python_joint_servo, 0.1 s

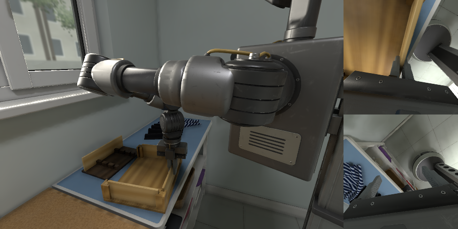R joints 135 64 -132 124 -79 15 55, 399 -437 211, 0 0 -100, -100 0 0, 110. L joints 96 21 -118 135 -68 -14 -38, 351 174 56, 0 1 -100, -86 -52 -1, 8. Torso joints 704. Base. Camera -36 549 456, 68 -67 -29, -70 -71 -2
right.servo_j([2.354, 1.113, -2.301, 2.171, -1.385, 0.260, 0.962])
right.gripper.move(0.110)
left.servo_j([1.673, 0.367, -2.053, 2.362, -1.189, -0.241, -0.672])
left.gripper.move(0.008)
torso.move(0.704)
base.move(0.000, 0.000, 0.000)

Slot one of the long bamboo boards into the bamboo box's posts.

right.servo_j([2.354, 1.111, -2.301, 2.170, -1.385, 0.261, 0.963])
left.servo_j([1.666, 0.366, -2.056, 2.359, -1.188, -0.249, -0.673])
left.gripper.move(0.038)
